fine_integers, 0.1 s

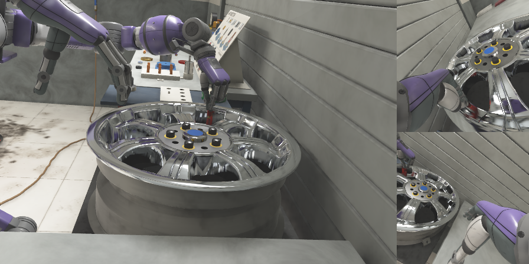R 415 -311 1043, 0 0 -100, 100 0 0, 96, tips 15 -12 123, 21 106 124, 4 106 125, -13 107 122. L 678 134 890, 1 -1 -100, -58 81 -1, 0, tips 16 -42 124, 17 -50 125, 6 -45 63, -10 -43 56. Base. Camera 525 -830 1197, 12 92 -37, 99 -9 10
41541,-31094,104344,22209,22201,25,9600,1496,-1203,12306,2111,10564,12424,395,10632,12533,-1254,10667,12163,67833,13380,88972,-9562,29851,-187,0,1572,-4218,12395,1676,-5039,12526,607,-4460,6312,-1015,-4281,5557,0,0,0

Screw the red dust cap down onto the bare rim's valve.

41785,-31062,104272,22221,22214,-9,9600,1492,-1200,12307,2113,10562,12425,393,10631,12533,-1256,10666,12164,67870,13553,87066,-9460,29995,-20,5,1929,-7160,10909,2295,-2079,10836,607,-4471,6312,-1012,-4249,5563,6,3,0
